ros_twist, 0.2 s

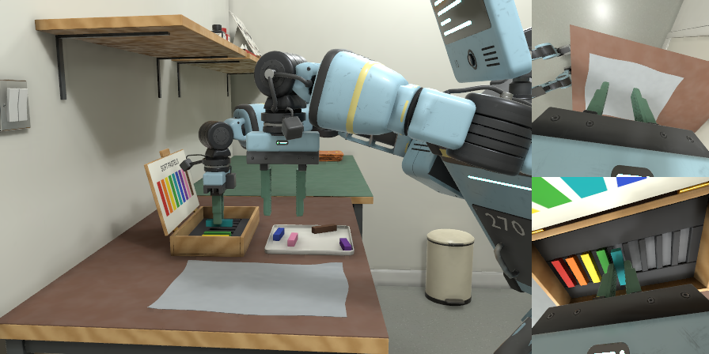R 613 -473 850, 0 0 -100, -43 -90 0, 15. L 623 -7 975, 1 0 -100, 90 -44 1, 40. Base. Camera 912 721 1152, -33 -93 -16, -94 34 -2

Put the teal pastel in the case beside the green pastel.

right_twist: {linear: {x: 0.003, y: -0.005, z: -0.034}, angular: {x: 0.01, y: 0.00, z: 0.03}}
right_gripper: {position: 0.013}
left_twist: {linear: {x: 0.000, y: 0.000, z: 0.000}, angular: {x: 0.00, y: 0.00, z: 0.00}}
left_gripper: {position: 0.040}
cmd_vel: {linear: {x: 0.000, y: 0.000}, angular: {z: 0.00}}
